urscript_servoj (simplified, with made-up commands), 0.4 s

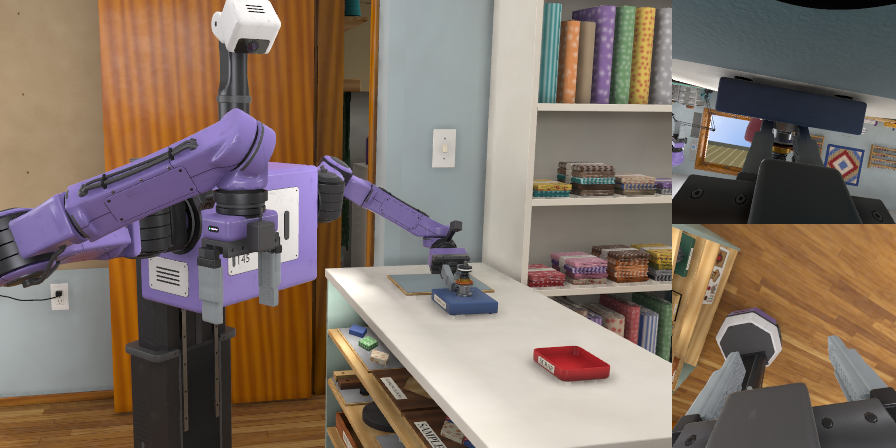R joints 94 77 113 113 40 150 157, 414 -356 232, 0 0 -100, 0 -100 0, 94. L joints 81 129 67 90 13 -88 90, 248 573 49, 66 -63 -41, 69 72 0, 25. Torso joints 718. Base. Camera 1087 -1041 506, -59 79 -17, 80 61 1
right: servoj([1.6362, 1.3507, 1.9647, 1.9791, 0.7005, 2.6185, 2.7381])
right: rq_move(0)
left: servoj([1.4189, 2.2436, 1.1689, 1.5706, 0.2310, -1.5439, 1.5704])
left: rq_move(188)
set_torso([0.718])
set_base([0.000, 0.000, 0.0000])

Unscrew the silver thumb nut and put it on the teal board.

right: servoj([1.6367, 1.3517, 1.9648, 1.9796, 0.7006, 2.6188, 2.7374])
left: servoj([1.3718, 2.2664, 1.2304, 1.5725, 0.1996, -1.5565, 1.6033])
left: rq_move(212)
